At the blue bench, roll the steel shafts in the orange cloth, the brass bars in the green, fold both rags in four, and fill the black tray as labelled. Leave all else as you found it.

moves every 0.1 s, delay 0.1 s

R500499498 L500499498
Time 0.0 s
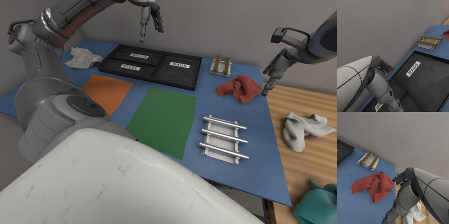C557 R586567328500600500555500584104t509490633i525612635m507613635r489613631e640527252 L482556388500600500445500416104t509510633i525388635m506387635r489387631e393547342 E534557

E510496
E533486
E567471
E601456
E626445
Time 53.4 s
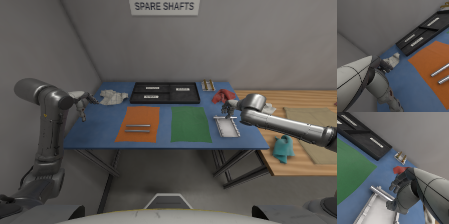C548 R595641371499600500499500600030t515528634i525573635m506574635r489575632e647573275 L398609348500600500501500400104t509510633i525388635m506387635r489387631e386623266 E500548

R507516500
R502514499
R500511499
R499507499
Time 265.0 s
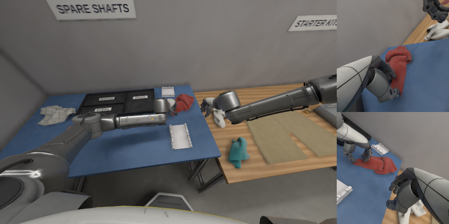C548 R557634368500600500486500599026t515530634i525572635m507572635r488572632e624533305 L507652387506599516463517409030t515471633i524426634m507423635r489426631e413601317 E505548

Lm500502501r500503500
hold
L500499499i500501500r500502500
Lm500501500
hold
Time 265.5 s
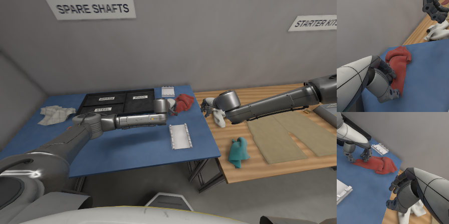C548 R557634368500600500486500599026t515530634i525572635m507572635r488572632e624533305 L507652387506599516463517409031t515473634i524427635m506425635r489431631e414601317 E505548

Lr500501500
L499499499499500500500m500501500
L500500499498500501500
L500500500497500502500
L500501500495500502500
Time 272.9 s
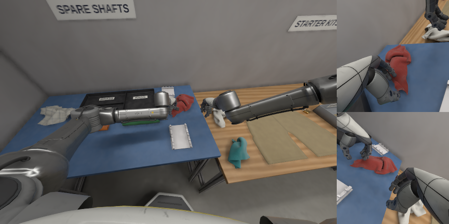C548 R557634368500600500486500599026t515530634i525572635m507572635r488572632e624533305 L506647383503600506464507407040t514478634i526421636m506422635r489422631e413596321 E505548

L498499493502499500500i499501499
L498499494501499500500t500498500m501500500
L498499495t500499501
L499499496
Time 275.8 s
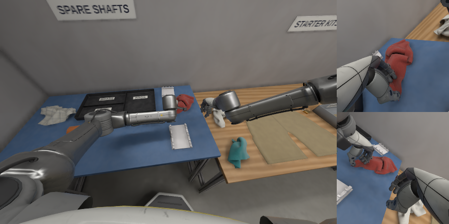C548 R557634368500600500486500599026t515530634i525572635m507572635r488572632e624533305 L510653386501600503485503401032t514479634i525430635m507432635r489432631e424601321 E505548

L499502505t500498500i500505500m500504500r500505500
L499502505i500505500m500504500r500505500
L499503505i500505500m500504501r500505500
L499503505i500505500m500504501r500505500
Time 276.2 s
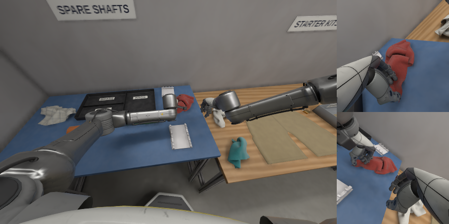C548 R557634368500600500486500599026t515530634i525572635m507572635r488572632e624533305 L511653388501600503485503401028t513482634i525436635m507438635r489438631e425600322 E505548

L499503504i500505500m500504501r500505500
L499503503i500505500m500504501r500505500
Li500505500m500504501r500505500
Li500505500m500505500r500505500
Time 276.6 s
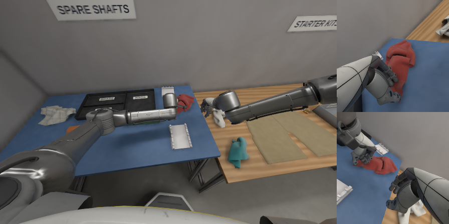C548 R557634368500600500486500599026t515530634i525572635m507572635r488572632e624533305 L511653390501600503485503401021t513482634i525443636m507446635r489445632e426600322 E505548

Li500506499
Lt502488499i499504499m500501500
Lt503476496i498508496m500504498
Lt504466491i496512494m499507496
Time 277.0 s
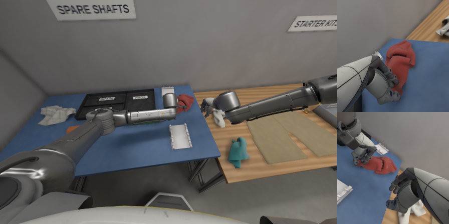C548 R557634368500600500486500599026t515530634i525572635m507572635r488572632e624533305 L511653390501600503485503401007t515473634i524450634m507449635r489449632e426600322 E505548

Lt503469490i496513494m499508496
Lt502478492
Lt502479493i497514494
Lt501483494i495510495
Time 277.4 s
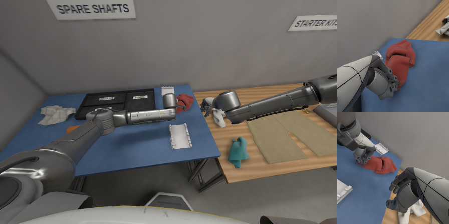C548 R557634368500600500486500599026t515530634i525572635m507572635r488572632e624533305 L511654389501600504485504401000t517458631i526453633m506454632r489449632e426600322 E505548

Lt501482494
L499498499t501482493
L499497499t501481492i495512494
L499495499t501481492
L499493499t501481492
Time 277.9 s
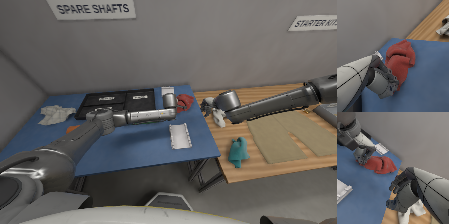C548 R557634368500600500486500599026t515530634i525572635m507572635r488572632e624533305 L511653389501600504485504401000t517458632i525451634m506454633r489449632e426600322 E505548

L499491499t501482492
L499490499t501482492e500493505
L499489499t501483492
L499489499t501483493
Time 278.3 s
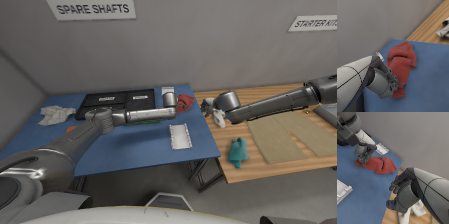C548 R557634368500600500486500599026t515530634i525572635m507572635r488572632e624533305 L510650389501600504485504401000t518456631i526450634m506454633r489449632e425598323 E505548

L500489499t501483493
L500490499t501483493
L499490499t501483492i496510494m500500498r500496500
L499491499t501483492
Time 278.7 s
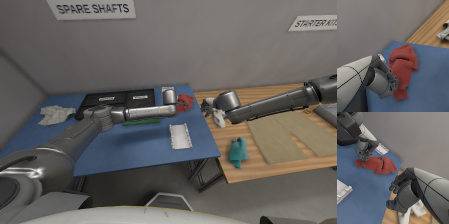C548 R557634368500600500486500599026t515530634i525572635m507572635r488572632e624533305 L511646389501600504485504401000t518456631i526450634m506453633r489448632e425596324 E505548

L499493499t502490496i497506497m500498500
L499496499t500501500i497502499m500497501
Lt498509503i499498501m500495503
Lt498509502i500498500
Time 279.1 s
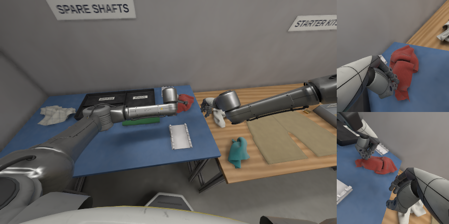C548 R557634368500600500486500599026t515530634i525572635m507572635r488572632e624533305 L511644389501600504485504401000t518456631i525447635m506450633r489445632e424596324 E505548

L499499499
Lt501494498i499504498m500502499
Lt500499501i500491501m500491500r500492500
Lt499503502i500486501m500487500r500492499
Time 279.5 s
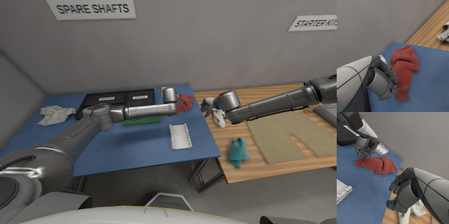C548 R557634368500600500486500599026t515530634i525572635m507572635r488572632e624533305 L511644389501600504485504401000t517462632i525447634m506446635r489445632e424596324 E505548

L499500499500501500500t498509502i500483501m500486500r500492499
L499500498t498510501i500487501m500488501r500490500
L499501498500502500500t498510500i500489500m500489500r500489500
L499502498500502500500t499509500i500492500m500490500r500488501
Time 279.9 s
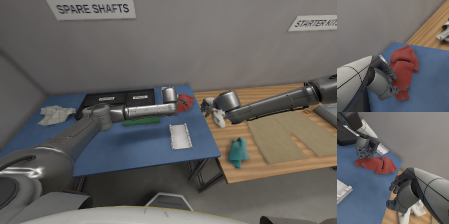C548 R557634368500600500486500599026t515530634i525572635m507572635r488572632e624533305 L511644389501600504483504401024t515470634i525429636m506430635r489432631e424596324 E505548

L499502498500503500500m500494500r500491500
L499502497500503500500
L499502497500503500500r500498500
L499502498500503500500
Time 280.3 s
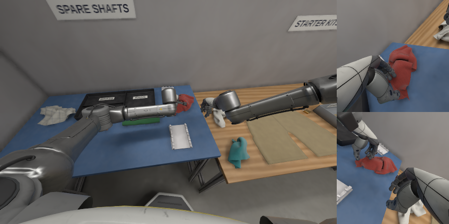C548 R557634368500600500486500599026t515530634i525572635m507572635r488572632e624533305 L511645388501600504479504402038t514477634i525422635m506422635r489421631e423596324 E505548

L500502498500503500500
L500502498500503500500
L499502498500503500500
L499503498
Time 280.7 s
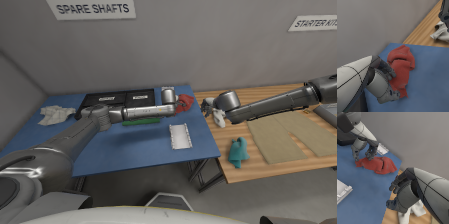C548 R557634368500600500486500599026t515530634i525572635m507572635r488572632e624533305 L511646388501600503475504403039t514477634i525422635m506422635r489421631e422596323 E505548

L499504498500502500500
L500505498500502500500
L499506498
L499507498
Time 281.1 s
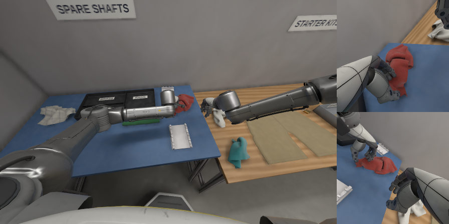C548 R557634368500600500486500599026t515530634i525572635m507572635r488572632e624533305 L511648388501600503473503404039t514477634i525422635m506422635r489421631e422597323 E505548

L499508499
L500508499
L500507499
L499504499e501500500
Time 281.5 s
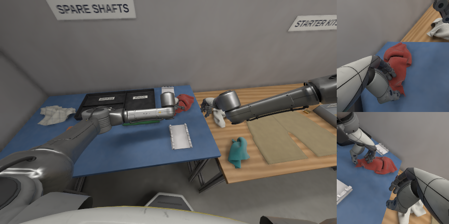C548 R557634368500600500486500599026t515530634i525572635m507572635r488572632e624533305 L511652388501600503472503404039t514477634i525422635m506422635r489421631e423598322 E505548

L499502499e501498501
L499501499
hold
L499501499
